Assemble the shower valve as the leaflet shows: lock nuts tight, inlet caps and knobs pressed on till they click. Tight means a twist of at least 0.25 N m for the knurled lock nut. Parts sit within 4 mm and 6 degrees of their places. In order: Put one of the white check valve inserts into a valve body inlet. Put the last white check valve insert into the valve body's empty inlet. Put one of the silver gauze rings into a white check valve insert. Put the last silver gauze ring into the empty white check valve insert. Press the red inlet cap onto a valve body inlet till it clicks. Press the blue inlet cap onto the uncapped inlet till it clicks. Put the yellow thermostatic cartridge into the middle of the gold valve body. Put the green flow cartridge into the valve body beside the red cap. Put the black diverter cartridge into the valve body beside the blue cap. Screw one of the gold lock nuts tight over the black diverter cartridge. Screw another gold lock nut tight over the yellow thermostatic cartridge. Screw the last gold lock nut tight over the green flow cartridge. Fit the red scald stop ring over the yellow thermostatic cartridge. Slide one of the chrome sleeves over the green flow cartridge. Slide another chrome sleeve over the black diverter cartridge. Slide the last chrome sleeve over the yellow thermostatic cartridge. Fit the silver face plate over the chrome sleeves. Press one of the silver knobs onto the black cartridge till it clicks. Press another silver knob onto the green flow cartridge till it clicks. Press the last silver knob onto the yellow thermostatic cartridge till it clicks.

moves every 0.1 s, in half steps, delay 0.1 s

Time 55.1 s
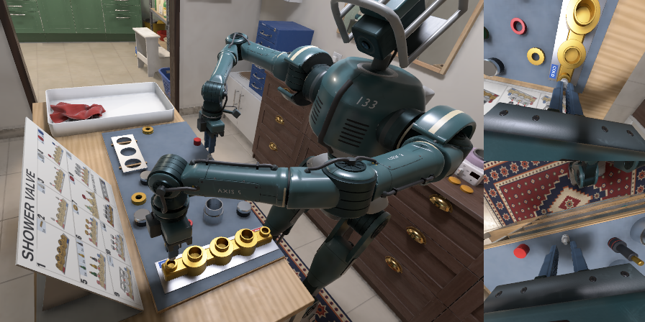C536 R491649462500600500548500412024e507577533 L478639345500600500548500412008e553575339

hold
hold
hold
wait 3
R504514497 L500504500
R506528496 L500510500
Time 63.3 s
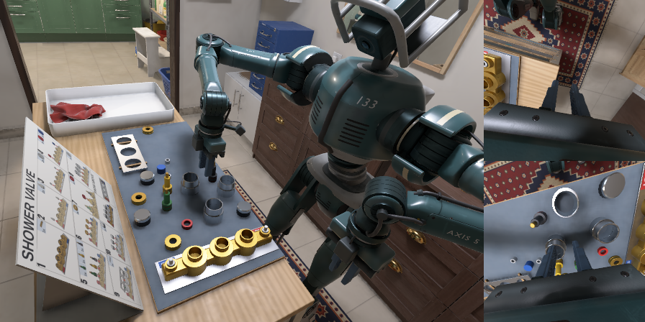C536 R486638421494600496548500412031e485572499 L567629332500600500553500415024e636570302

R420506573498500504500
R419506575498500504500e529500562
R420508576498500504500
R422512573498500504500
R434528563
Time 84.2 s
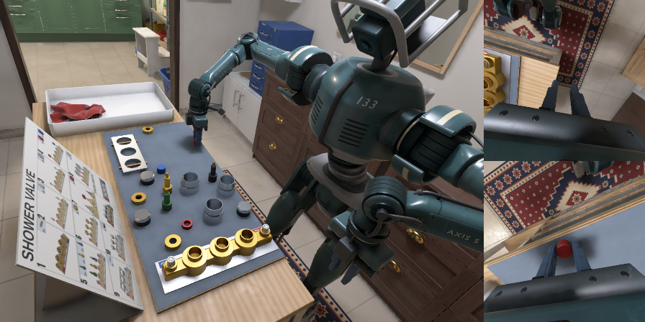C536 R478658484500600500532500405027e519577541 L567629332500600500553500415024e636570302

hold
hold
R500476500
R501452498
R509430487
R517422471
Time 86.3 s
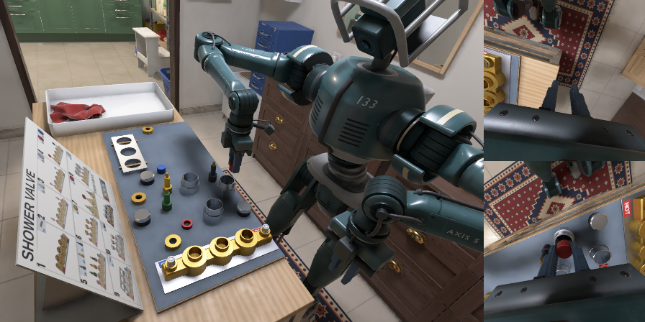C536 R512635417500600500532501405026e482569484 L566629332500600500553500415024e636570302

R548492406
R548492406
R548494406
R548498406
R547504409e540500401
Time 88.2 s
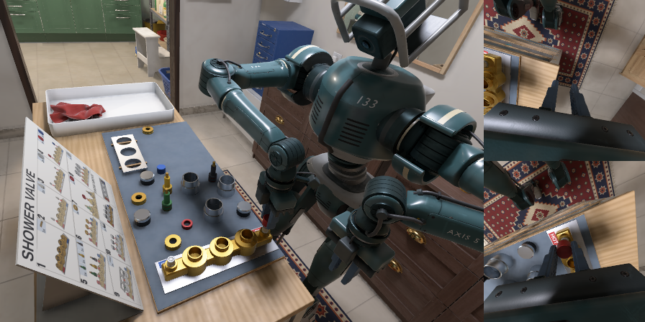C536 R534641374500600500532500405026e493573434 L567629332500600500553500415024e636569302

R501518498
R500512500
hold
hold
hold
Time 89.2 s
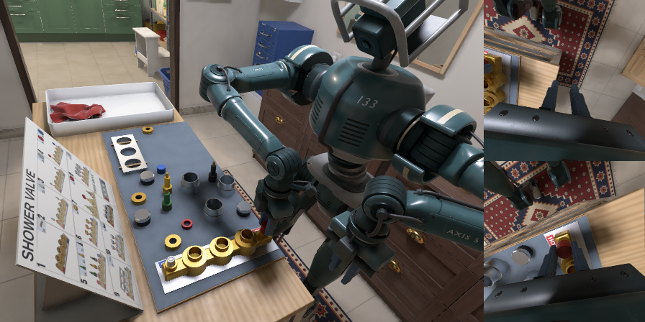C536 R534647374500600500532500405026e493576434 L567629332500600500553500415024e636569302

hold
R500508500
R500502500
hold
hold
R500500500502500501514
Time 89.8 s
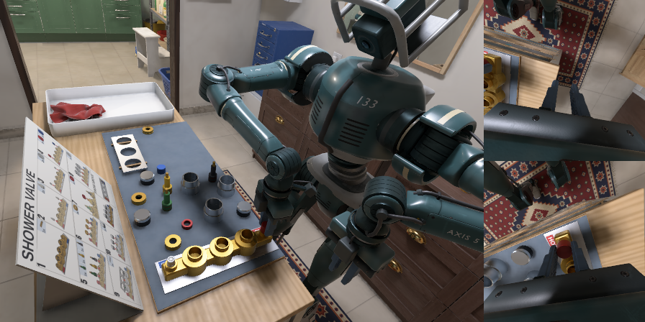C536 R534647374500600500532500405026e493576434 L567629332500600500553500415024e636569302

R500498500
hold
R500494500
R497474501
R492452507
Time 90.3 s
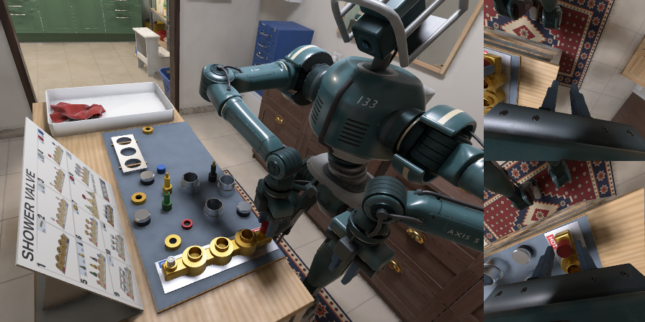C536 R534646374500600501532501405040e493576434 L567629332500600500553500415024e636569302

R477440519
R458440534499498502500
R434458549499496502500
R422480561499494502500
R413494568499494502500
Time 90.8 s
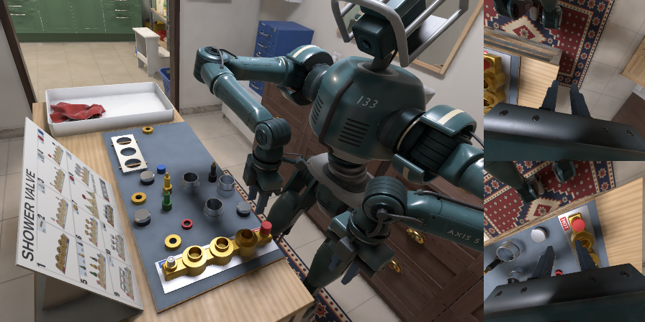C536 R523633382499600499534500406040e488568444 L567629332500600500553500415024e636569302

R411498569500496504500
R411500569500496504500
R411500569498494504500
R411500569498494504500
R411500569500494504500
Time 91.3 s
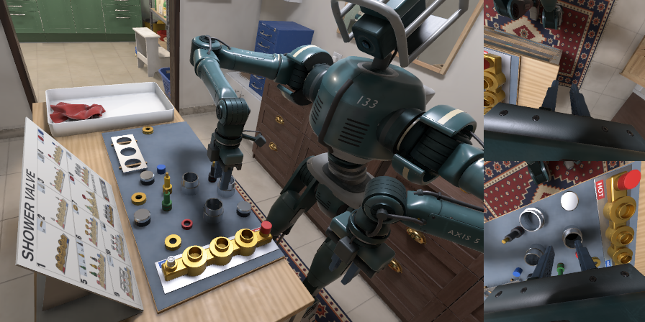C536 R497633403495600497539499408040e482569476 L566629332500600500553500415024e636569302

R411498569500494504500e508498585
R409498568498496504500e513498581
R409500568498496504500e515502575
R411500569498494504500
R411500569497494505500
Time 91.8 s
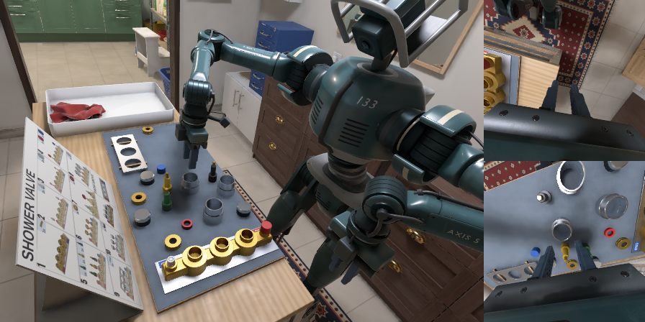C536 R476633420493600496543500410040e484569494 L566629332499600500553500415024e636569302

R412502567497494505500
R422518561500496504500
R434538549500496504500
R456560534
R474570520
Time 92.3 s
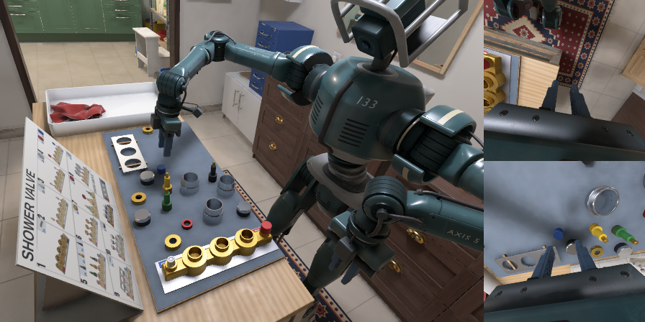C536 R455638436489599495547500412040e488572507 L567629332500600500553500415024e636569302

R489558508
R497538501
R501518498
R500506500
Re499492502
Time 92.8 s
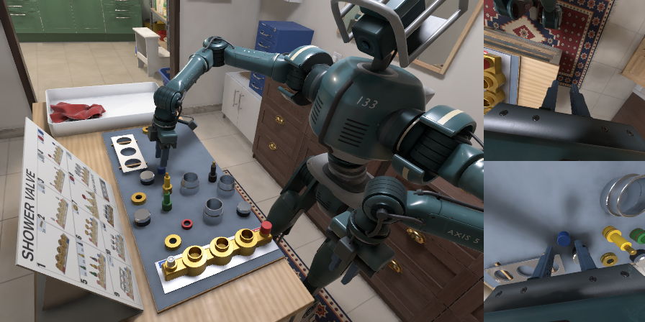C536 R453649437489599495548501412040e488577507 L567629332500600500553500415024e636569302

hold
hold
hold
hold
R500514500
R501530498
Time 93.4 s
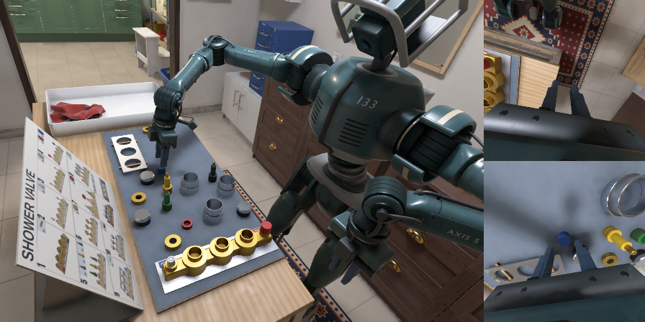C536 R453649437489599495547500412040e488576507 L567629332500600500553500415024e636569302

R500536500
R500532500
R502524501
R502516501500500500477
R500508500
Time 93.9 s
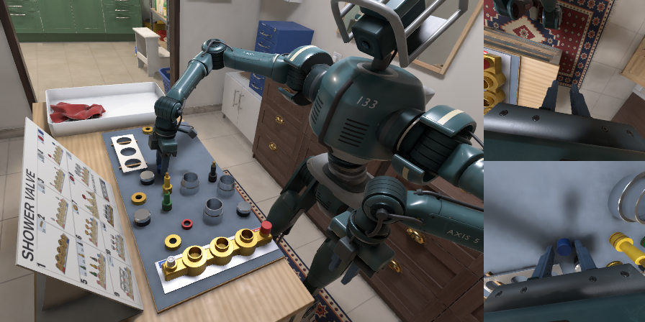C536 R454657437489599495548501412040e488579505 L567629332500600500553500415024e636569302

hold
R500502500
hold
hold
R500478500500498500500
R500452500500496500500
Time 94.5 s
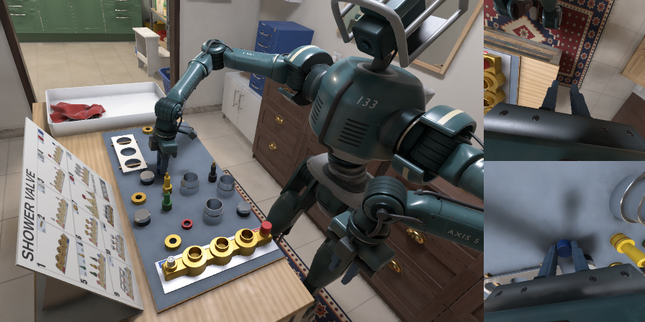C536 R454658437489599495548501412026e487579505 L567629332500600500553500415024e636569302

R499422497500494500500
R505410491500492500500
R508414475500492500500
R513432457501492498500
R517458432501492498500e481478450
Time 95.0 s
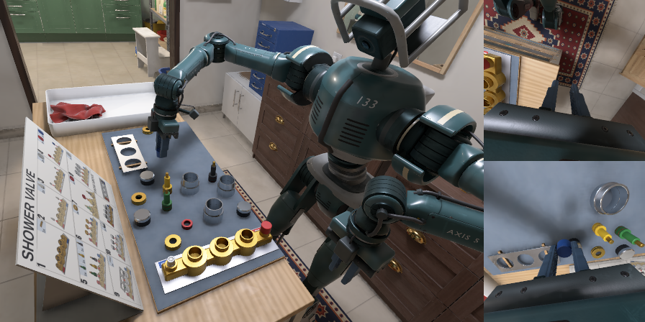C536 R455637434489599494553500415026e488573507 L567629332500600500553500415024e636569302

R522480413500490500500e477484432
R528496402500490500500e477490418
R527502399500490500500
R528504397499490502500
R529504396499490502500
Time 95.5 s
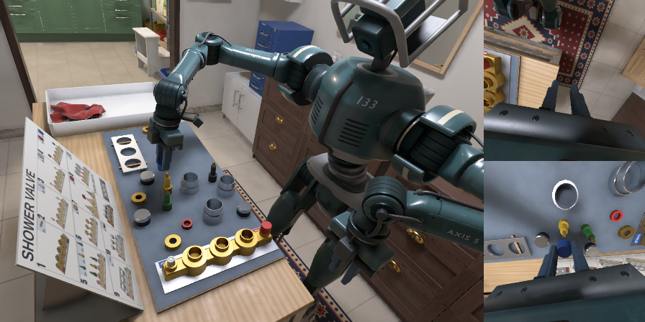C536 R461634410490599493560501420026e483570488 L567629332500600500553500415024e636569302

R528504397500492500500
R528504397498492499500
R528504397497490501500
R528504397499490502500
R528504397499490502500
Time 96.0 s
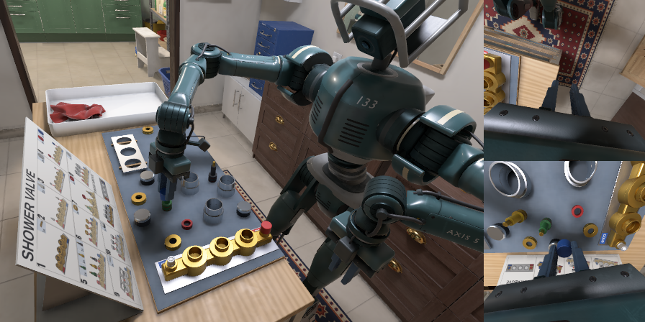C536 R468635382491599492567500426026e482571463 L566629332500600500553500415024e636569302

R529504396500490500500
R527504395498490499500
R527506399497490501500
R524512409499492502500
R520516422499494502500
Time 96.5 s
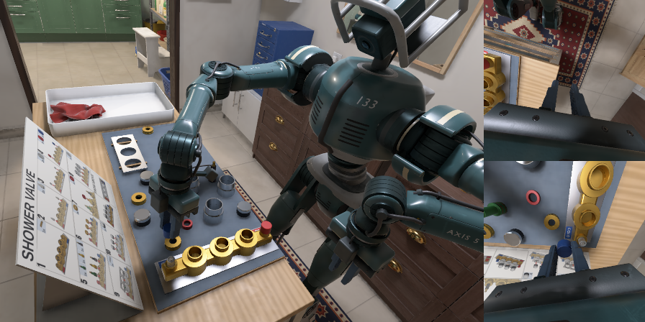C536 R476636355492599492573500432026e492574435 L566629332500600500553500415024e636569302

R511520447499496502500
R504522475
R499514493499498502500
hold
hold
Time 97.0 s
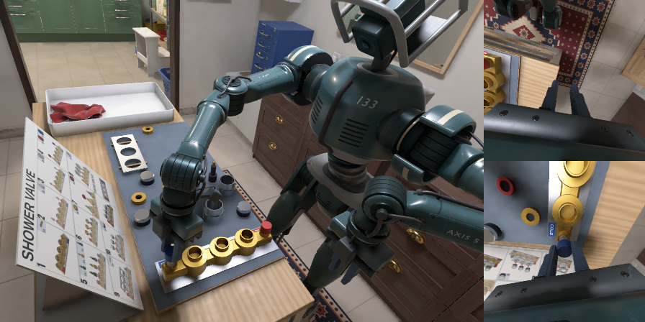C536 R478641345492599491575501434026e502578422 L566629332500600500553500415024e636569302

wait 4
R498504499
R498508499
R500516500
R500518500
R500512500
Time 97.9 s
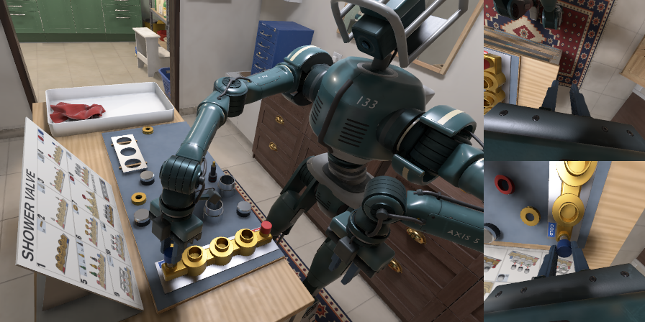C536 R478643345492599491575501434026e502579422 L567629332500600500553500415024e636569302

hold
hold
R500512500
R500522500
R500526500
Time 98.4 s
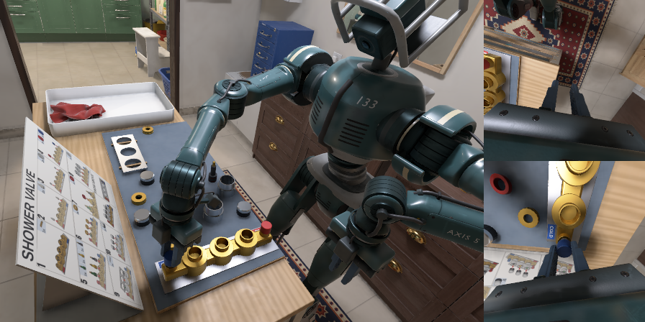C536 R478647345492599491575501434026e503581421 L567629332500600500553500415024e636569302

R500520500
R498516499
hold
R498510499
R498504499
hold
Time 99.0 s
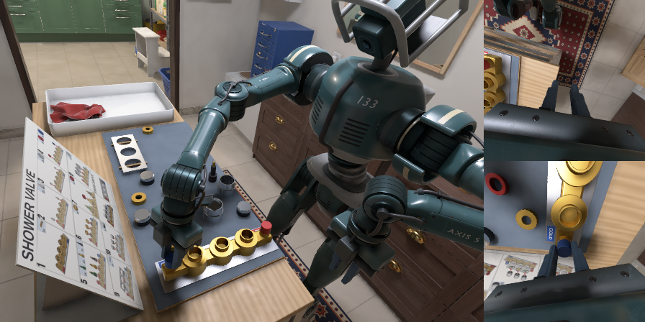C536 R478647345491599491575501434026e503582421 L567629332499600500553500415024e636569302

R498502499
hold
hold
R498500499500500500514
R500500500
hold
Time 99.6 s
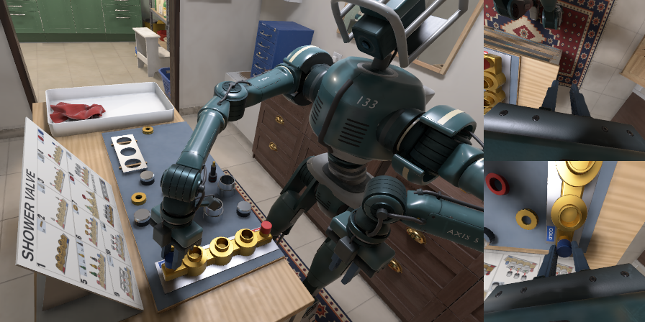C536 R478647345492599491575501434031e503582422 L567629332500600500553500415024e636569302

R500494500
R500476504
R499458511500502500500
R494450529501504498500
R490454546502504496492
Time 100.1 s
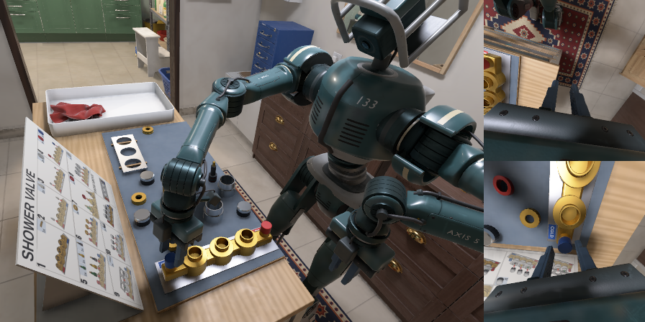C536 R478643346491599491575501434040e501579423 L566629332500600500553500415024e636569302

R484468566504506497500
R480482582505506496500
R477490594505506496500e453482586
R477494601505508496500e459480593
R478496604505508496500
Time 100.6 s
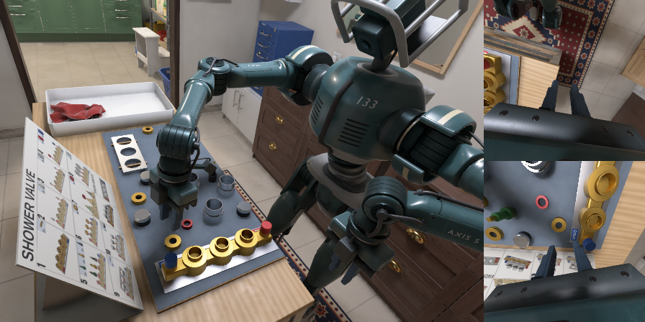C536 R473635365493600494572500430032e489573442 L566629332500600500553500415024e636569302

R477496603505508496500
R477498603505508496500
R477498603505508496500
R476496604505506496500
R476498600505506496500
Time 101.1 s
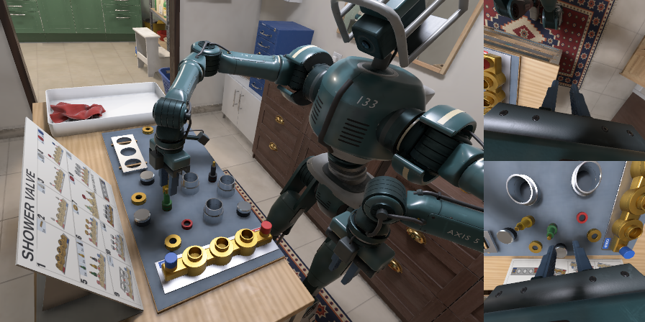C536 R468633392496600497566500425032e482570467 L567629332500600500553500415024e636569302

R480506587503506495500
R484512570503506495500
R491518545
R495520522
hold
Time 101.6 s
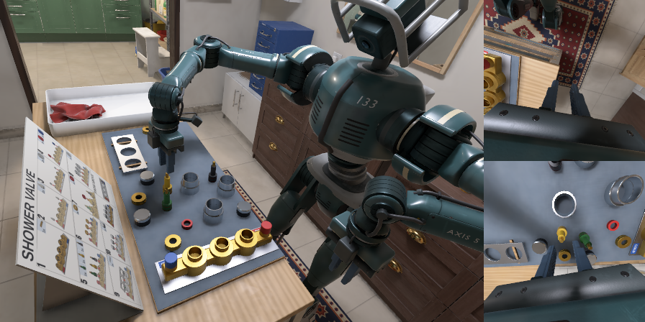C536 R463635413500600499563500422032e482571485 L566629332500600500553500415024e636569302

R499504502
hold
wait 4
R500520500
R500542500
R500554500
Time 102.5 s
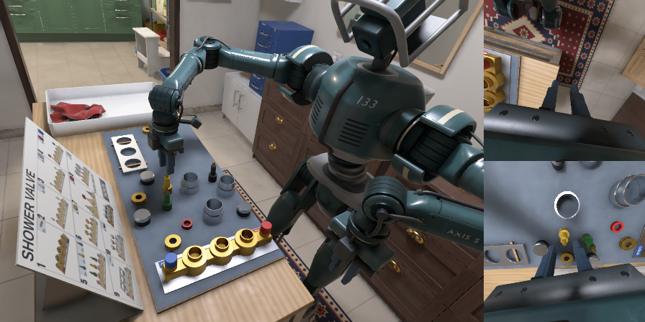C536 R463638414500600500563500422032e482573485 L567629332500600500553500415024e636569302

R500550500
R500538500
R500524500500500500476
R498512499
R500506500
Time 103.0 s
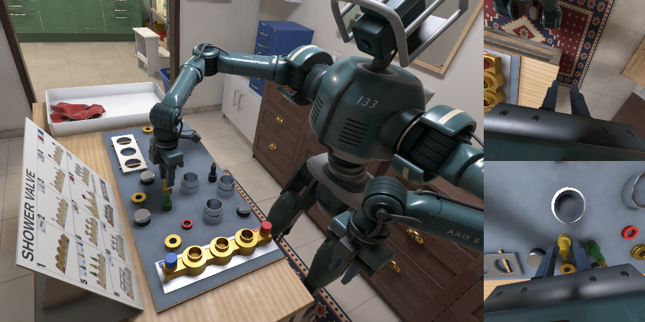C536 R463649414500600500563500422030e482578484 L566629332500600500553500415024e636569302

hold
hold
hold
R500474500
R503446499e501470503 Le500500500
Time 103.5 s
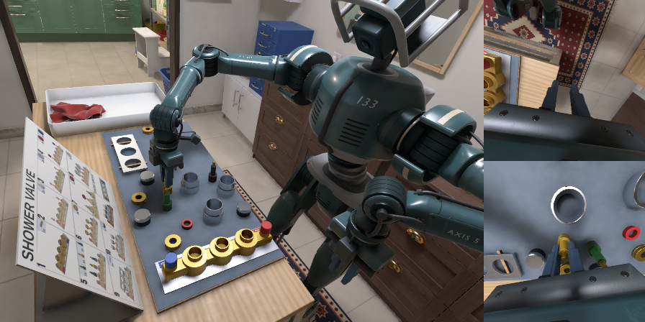C536 R463650414500600500563500422015e482578484 L566629332500600500553500415024e636569302

R507424490
R516422481
R527436465
R541456451
R555476432
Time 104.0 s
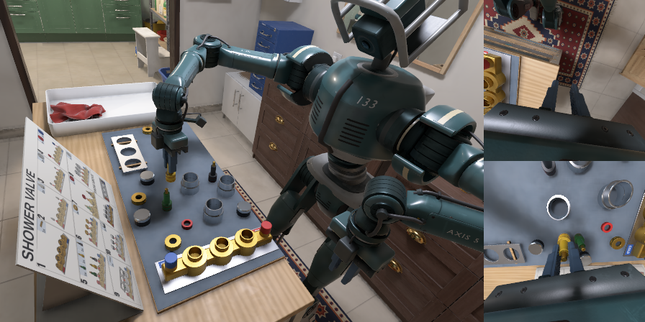C536 R467632408500600500562500422015e482570482 L567629332500600500553500415024e636569302

R564490418
R570496412
R572498411500500500500
R572500413e516490407
R572500411e522492408
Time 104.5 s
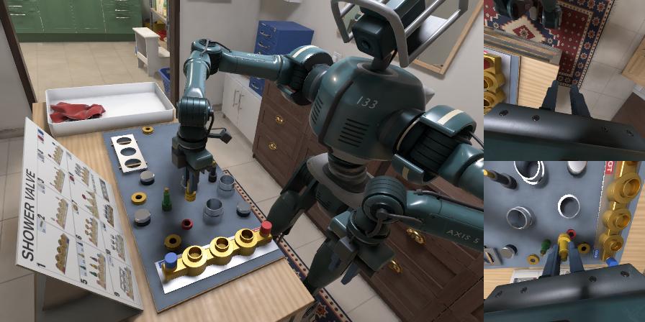C536 R485630386500600500563500422015e482569463 L566629332500600500553500415024e636569302

R571498410
R572500413500500500500
R564506423
R553514437
R533518458
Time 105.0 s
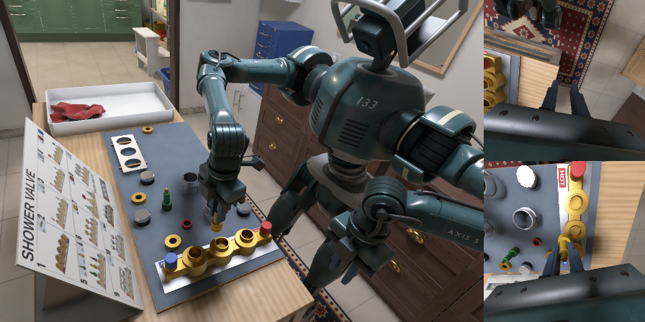C536 R503631364500600501563501422015e491568439 L567629332500600500553500415024e636569302

R515520479
R504514493
hold
hold
hold
hold
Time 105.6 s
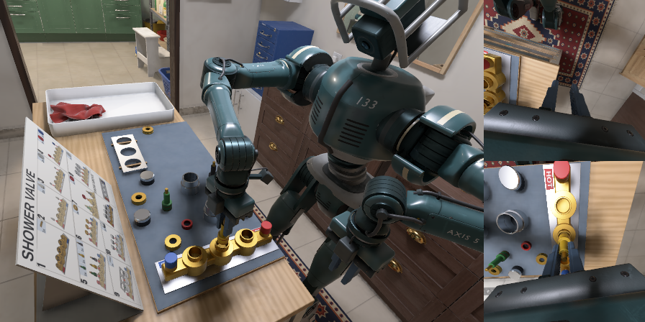C536 R506634359500600500563500422015e494571433 L566629332500600500553500415024e636569302

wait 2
R500504500
R500508500
R500514500
R500520500
R500528500
R500534500
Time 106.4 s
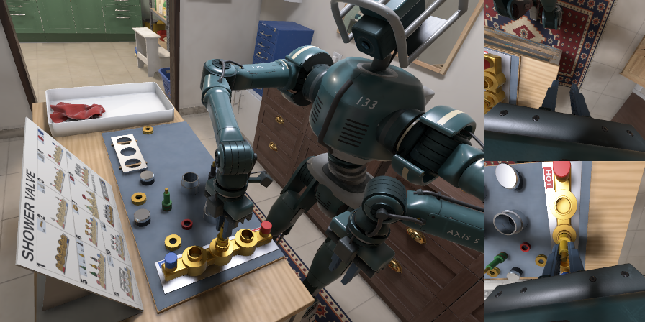C536 R506638360500600500562500422015e494573432 L567629332500600500553500415024e636569302

R500530500
R500520500
hold
R500506500
hold
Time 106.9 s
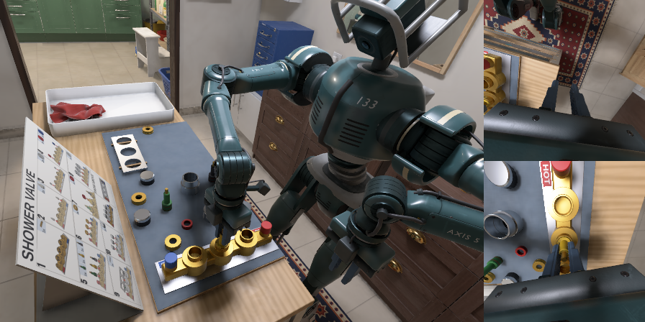C536 R506642360500600500562500422015e494575432 L567629332500600500553500415024e636569302

hold
R500502500500500500515
R500500500
hold
R500494500
R502474501
R499452502
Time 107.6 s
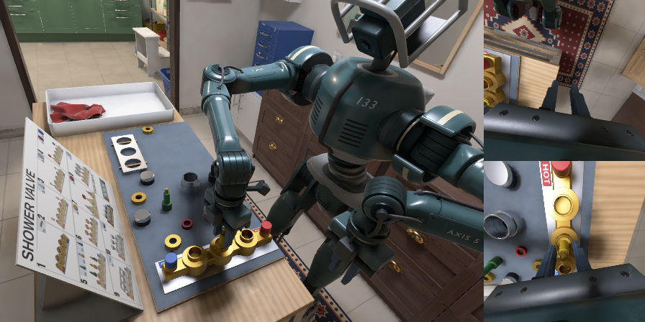C536 R506642359500600500562500422030e494575432 L567629332500600500553500415024e636569302

R495438506
R490434511
R479444519
R467460530
R453480543
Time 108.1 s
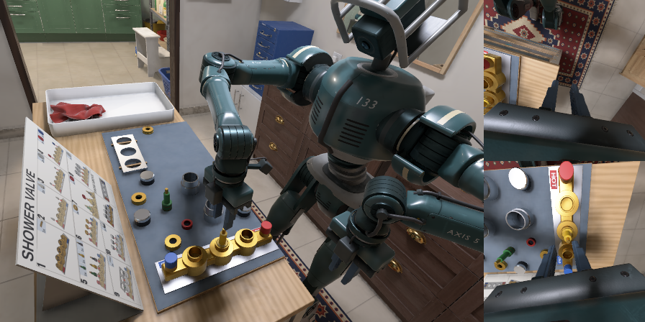C536 R503628362499600500563500422030e492568435 L567629332500600500553500415024e636569302

R444496552
R435508561
R428514566
R424516569e477506571
R424516569e482500565
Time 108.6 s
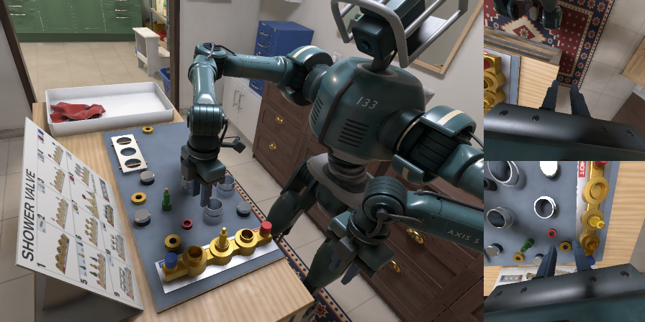C536 R488626376500600500562500422030e485567451 L567629332500600500553500415024e636569302

R426518570
R428520566
R440526555
R455530540
R475530523
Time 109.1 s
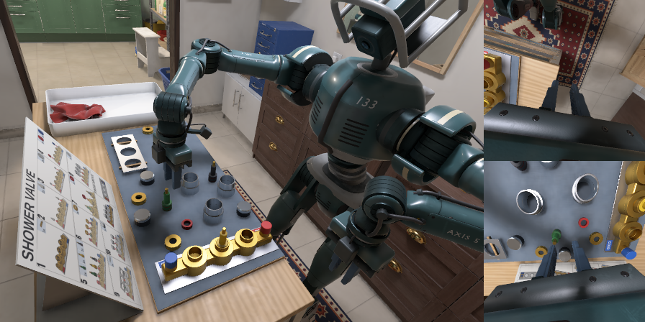C536 R469632394500600500563500422030e482570467 L566629332500600500553500415024e636569302

R488524510
R495514504
hold
hold
hold
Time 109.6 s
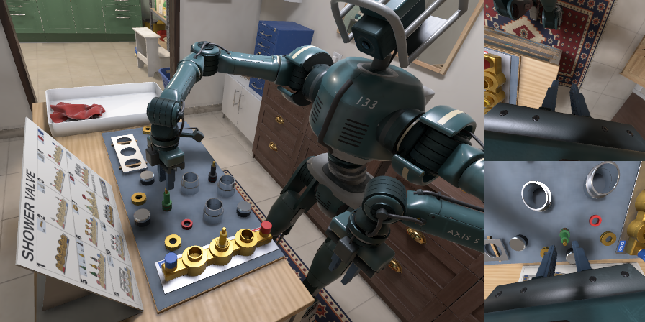C536 R466637397500600501562501422030e481572469 L567629332500600500553500415024e636569302

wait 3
R501520498
R499542497
R499554497
R501550498
R500538500
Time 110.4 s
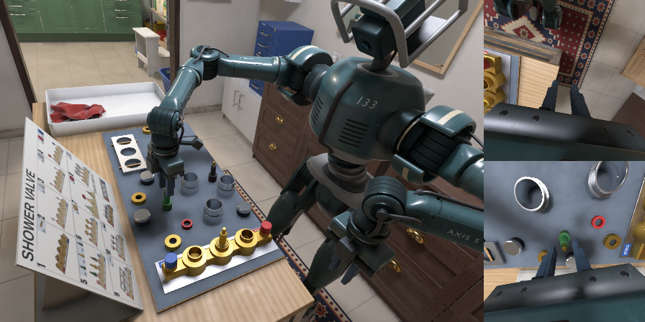C536 R466644397500600501562501422030e481576468 L566629332500600500553500415024e636569302

R500524500498500499478
R500512500
hold
R500502500
hold
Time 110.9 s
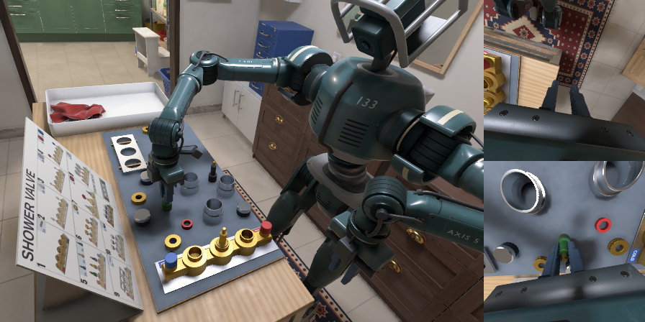C536 R466650397500600500563500422016e482579468 L566629332500600500553500415024e636569302

hold
R504476497
R512452495
R524440488
R541444481
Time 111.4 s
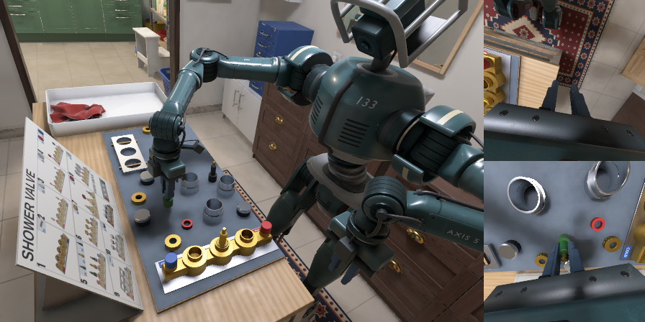C536 R467644396500600500563500422015e481576468 L566629332500600500553500415024e636569302

R558456469
R576470461
R588480455
R597484451e510484445
R600486450
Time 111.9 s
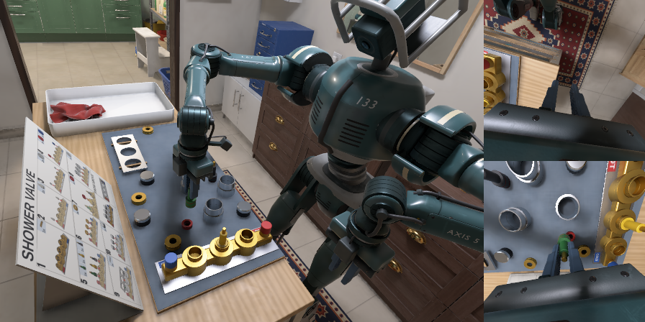C536 R486634386500600500562500422015e482571462 L567629332500600500553500415024e636569302

R600486450502500501500
R598486449
R598486449
R588494455
R576502462
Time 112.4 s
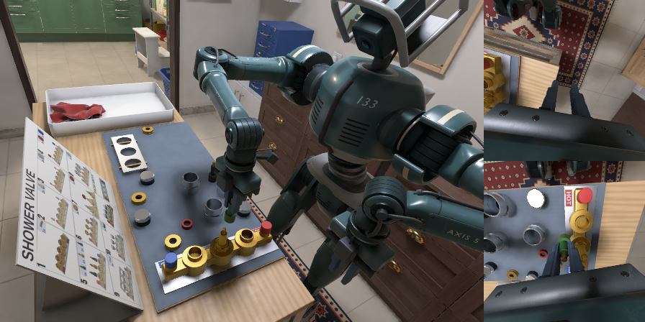C536 R512631373499600501562501422015e488568445 L567629332500600500553500415024e636569302

R549512474
R527518487
R509514496
hold
hold
